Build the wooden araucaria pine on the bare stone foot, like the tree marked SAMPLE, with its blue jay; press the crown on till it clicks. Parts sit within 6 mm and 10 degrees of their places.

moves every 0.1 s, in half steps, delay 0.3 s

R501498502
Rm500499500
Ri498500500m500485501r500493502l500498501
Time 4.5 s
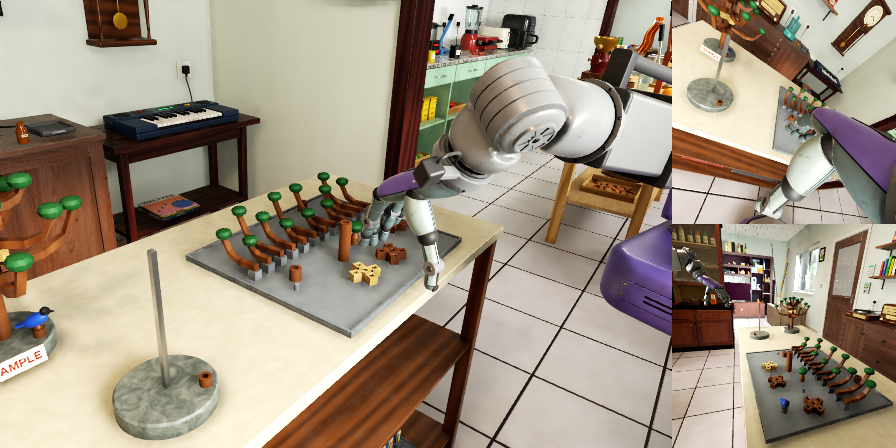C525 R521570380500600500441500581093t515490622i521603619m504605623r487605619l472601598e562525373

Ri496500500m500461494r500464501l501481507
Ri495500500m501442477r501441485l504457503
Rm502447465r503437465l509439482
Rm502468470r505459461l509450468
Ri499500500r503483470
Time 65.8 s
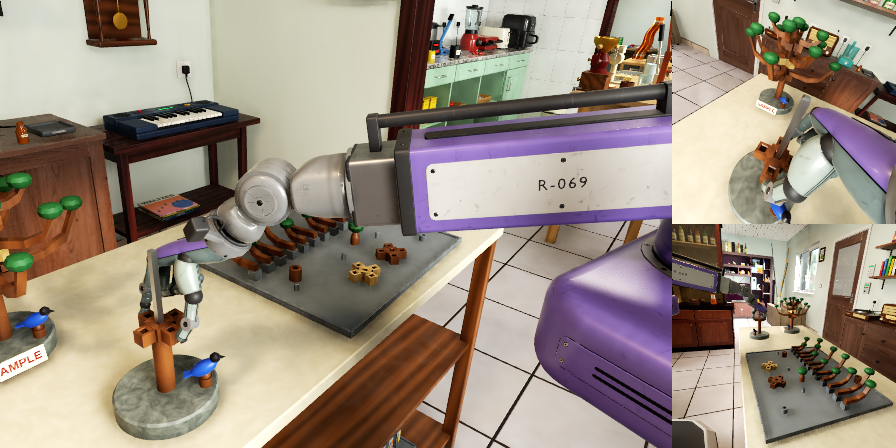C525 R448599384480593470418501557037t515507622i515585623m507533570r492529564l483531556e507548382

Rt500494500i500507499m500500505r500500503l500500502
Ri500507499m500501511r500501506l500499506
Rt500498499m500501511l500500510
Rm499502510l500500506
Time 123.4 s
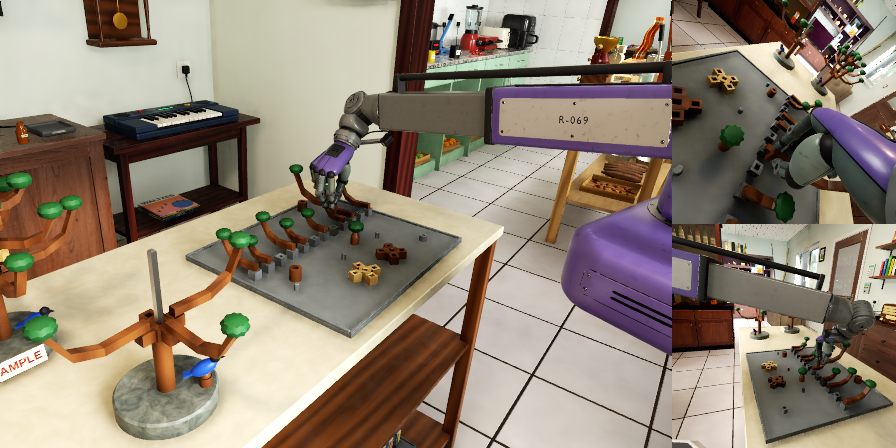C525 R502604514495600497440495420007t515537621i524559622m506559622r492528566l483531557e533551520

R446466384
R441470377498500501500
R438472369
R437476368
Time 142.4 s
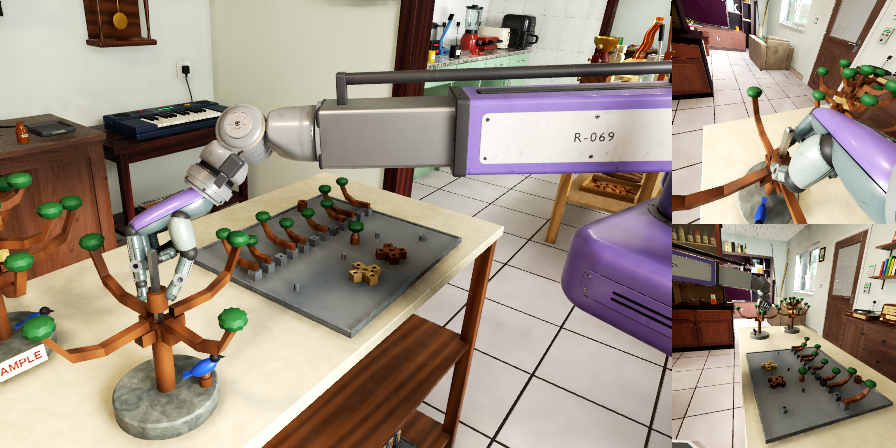C525 R448590383506590456401499485002t515532622i515564623m507533570r492529564l483531557e497544410

R502500499t499500500i499500500r500500501l500500501
Rt499499500i500499500r499500500l499500500
Rt500499500i500499500r500500499l500500499
Rt500499500i500501500r500500499l501500500
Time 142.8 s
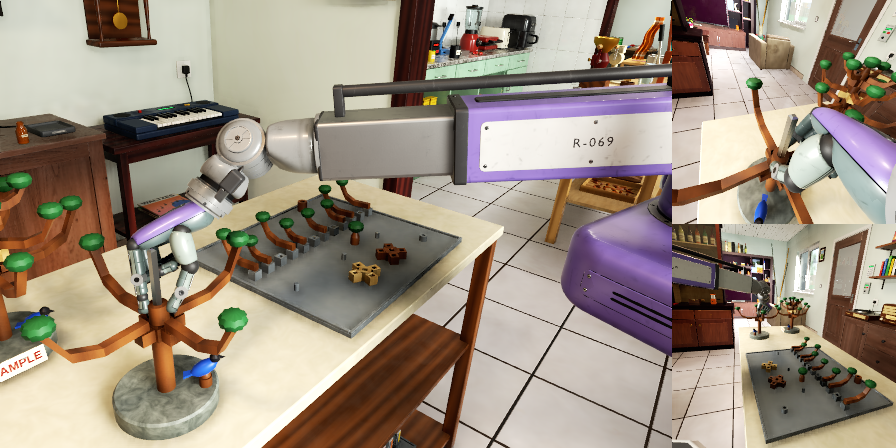C525 R448592383506590456401499485003t515532622i515566623m507533570r492529565l483531557e497545410

Rt500497499i500503500l501500500
Rt500493499i500507500m500500504r500500503l500500502
Rt500493500m500501505r500499505l500500508
Ri500504500m499502511r499502509l500500507
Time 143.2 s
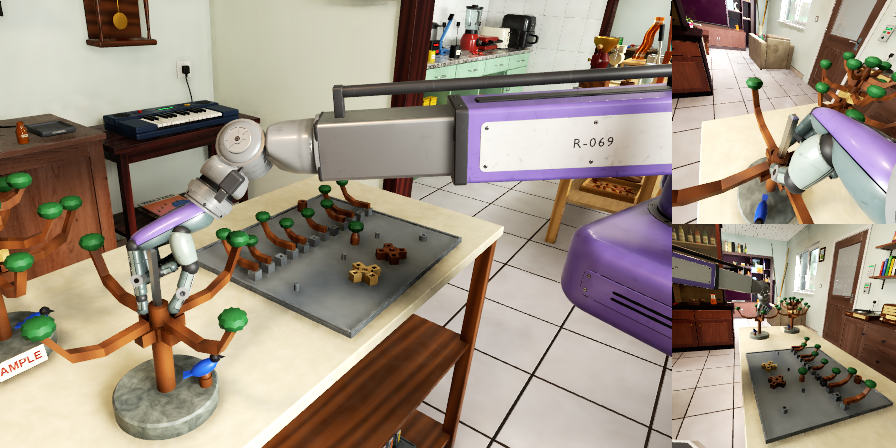C525 R448592383506590456401499485006t515529622i515567623m507533570r492529565l483531556e497545410

Rm499501506r499502507l500501510
Rm500501504r499501504
Rm500501503r500501503l499501505
Rr500501503l499501504
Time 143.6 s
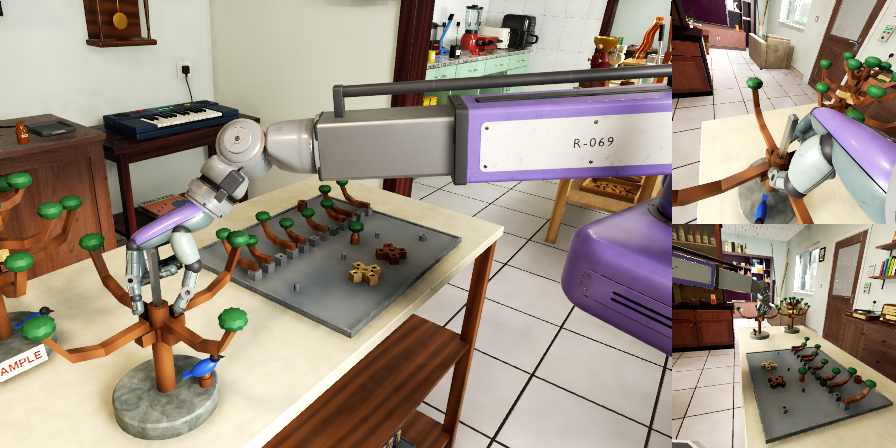C525 R448592383506590456401499485016t515522622i515573623m506534579r492530573l483531564e497545410

Rm500501503
Rm500501503
R503496501m500501503
R503492501m500501503l501501501
R503484501m500501503
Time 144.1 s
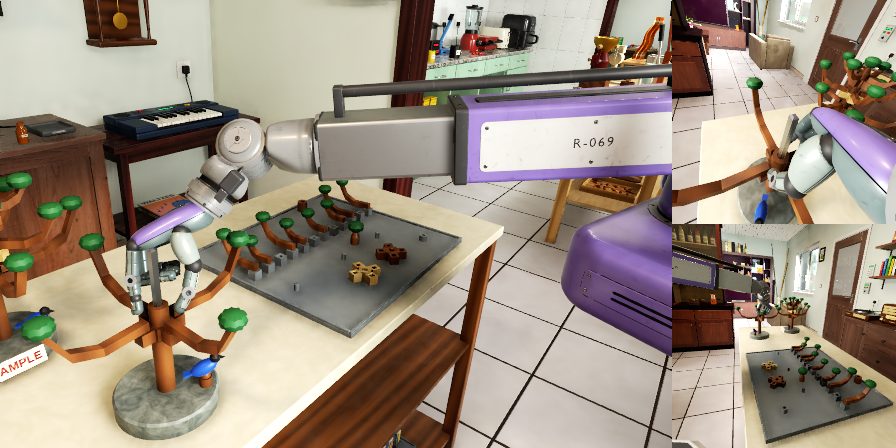C525 R448592383506590456401499485017t515522622i515573623m507535583r492531578l481532570e497545410

R502476499
R502468512502508499500l500500501
R505460535501520497500
R514454555500534496500t501496500i500505500
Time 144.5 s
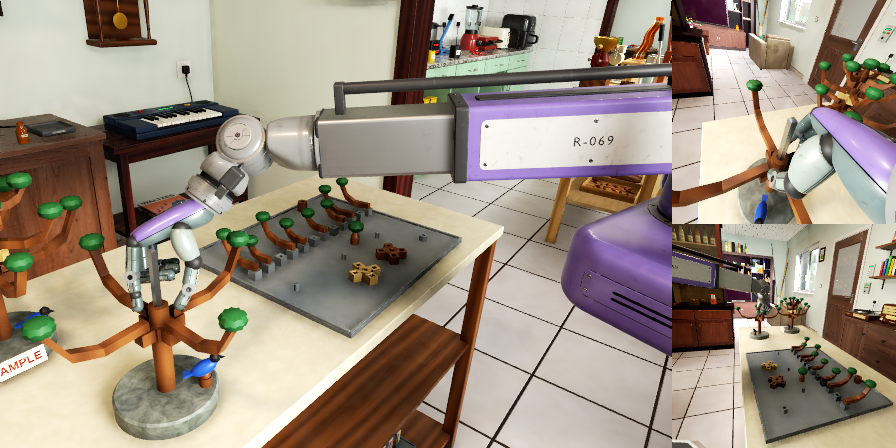C525 R448590383506590456401499485018t515522622i515573623m507536586r492531578l482532570e497543410

R527450565502546493500t501492500i500508500
R539450564503554490500t500489500i500511500
R551452562502560489500t500488500i500511500
R560456563503564490500t500488500i500511499
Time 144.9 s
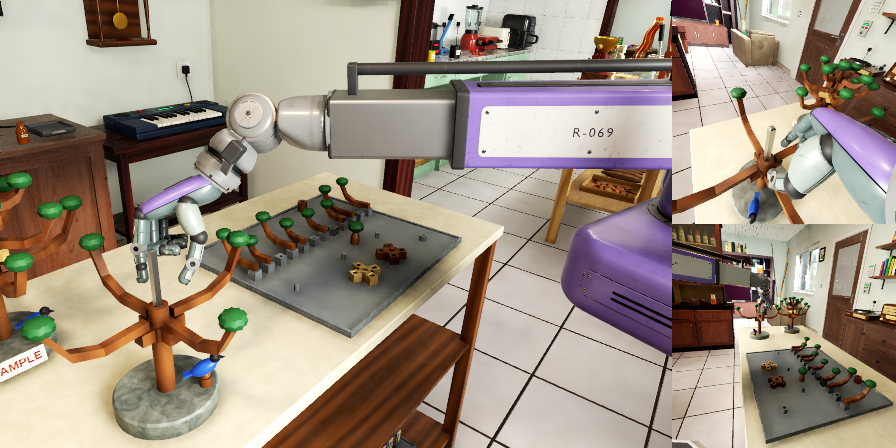C525 R450582391500590456400502505023t515519622i515577623m507536587r492531578l482532571e503536412

R566462563505568490500t500491500i500508499
R569472564505570490500
R572486567506572487500
R574502571507572489500t500499500i500501500
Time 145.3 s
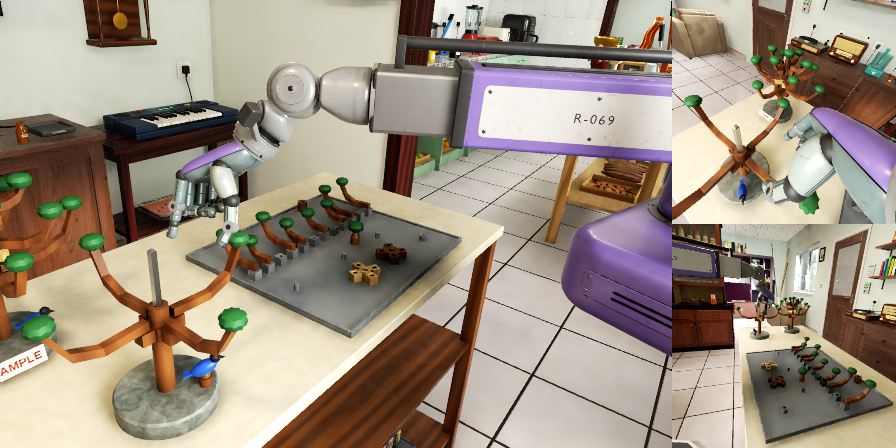C525 R460574404489591460411509545043t515505622i515590622m507536587r492531578l482532571e517527411

R574518572507574489500
R574534572507574491500
R572544571509576490500
R570552572510576492500
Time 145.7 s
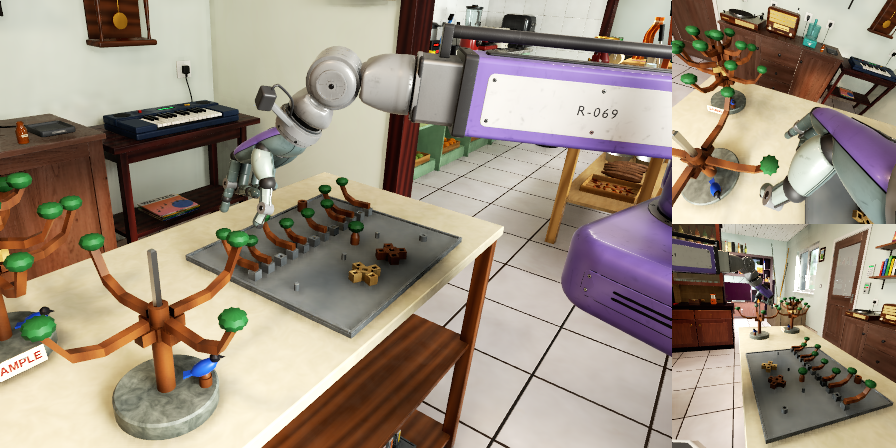C525 R475574419477593472448512584046t515503622i515592622m507536587r492531578l482532571e528525409

R571558574510574492500
R572564573509572495500
R574566572509572495500
R575568570509572496500
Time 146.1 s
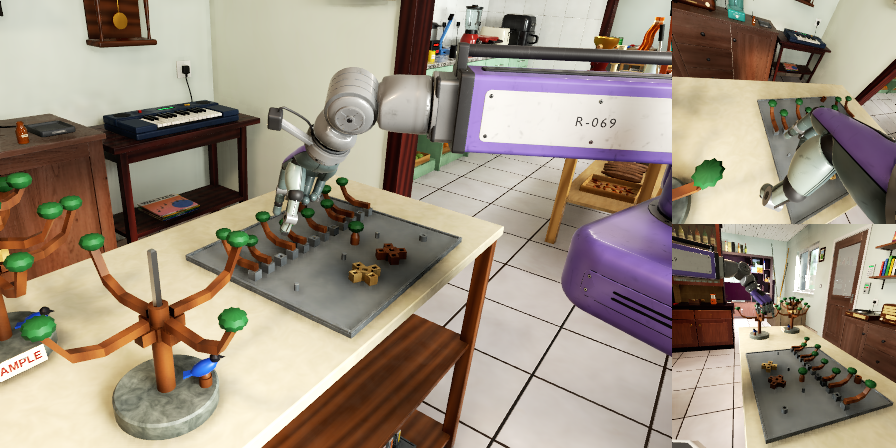C525 R488585434471595489494509599047t515503622i515592622m507536587r492531578l482532571e532532408

R575570570510570498500
R577570567510568498500
R574570566508566499500
R570566561508562499500
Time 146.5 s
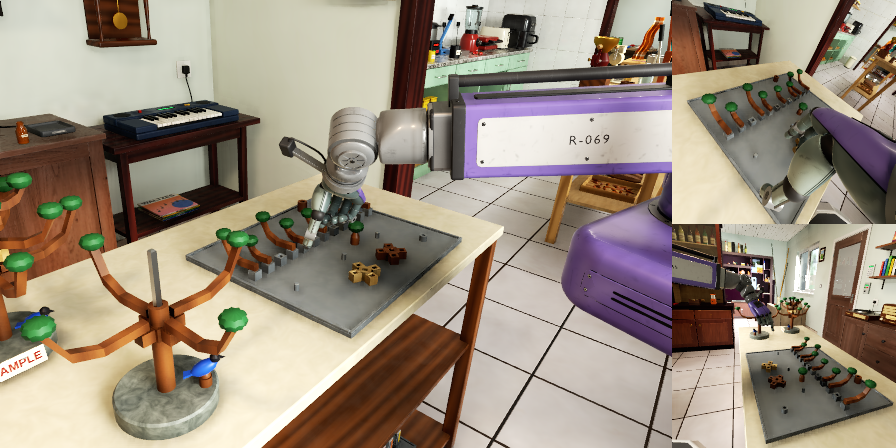C525 R500596446471595506534505594047t515503622i515592622m507536587r492531578l482532571e533544412

R567564558507558502500
R560558552506552500500
R551552545504546500500
R539542535504536500500
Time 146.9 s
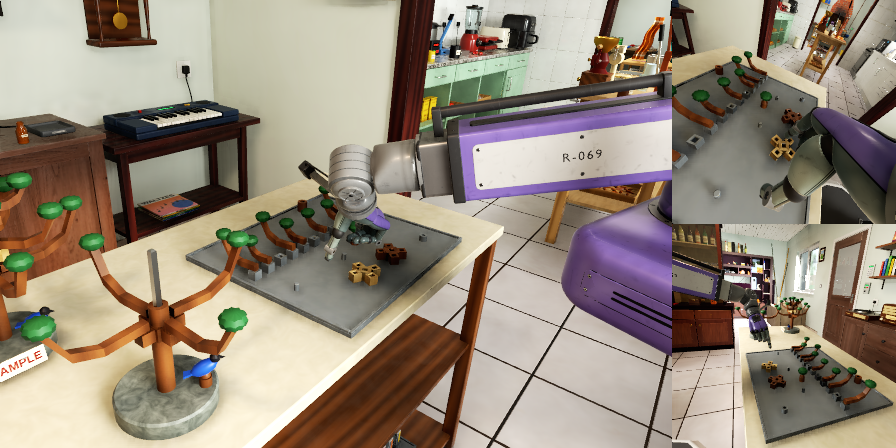C525 R513609459475594522569501573047t515503622i515592622m507536587r492531578l482532571e532555420

R529532525504524500500
R518522514502514499500
hold
hold
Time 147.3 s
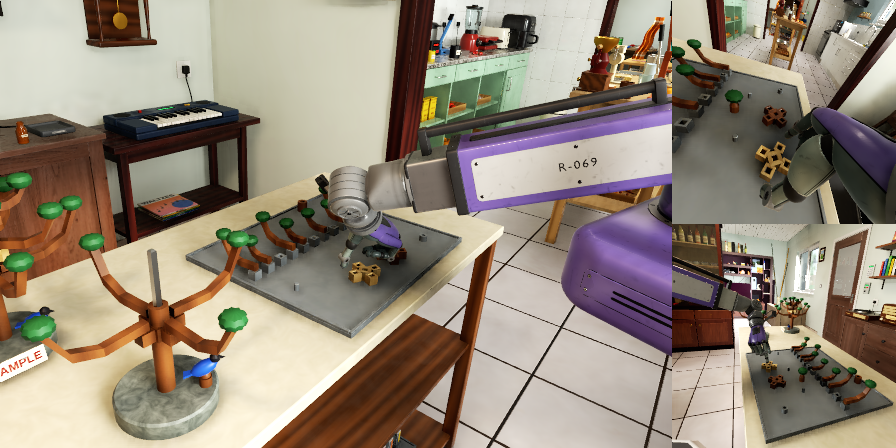C525 R521618466481593531585500553047t515503622i515592622m507536587r492531578l482532571e532563426

hold
R503506501
R503514501
R503524501
R500526500
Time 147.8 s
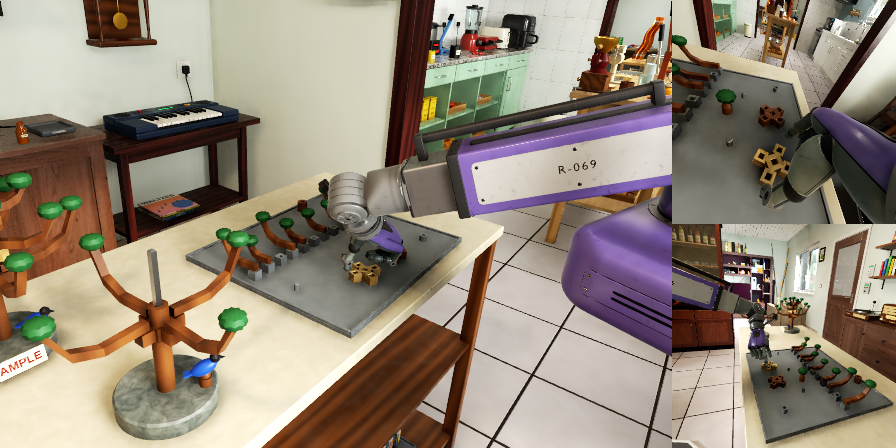C525 R522619467482593531586500551047t515503622i515592622m507536587r492531578l482532571e532565427

R500524500
R502516499
hold
hold
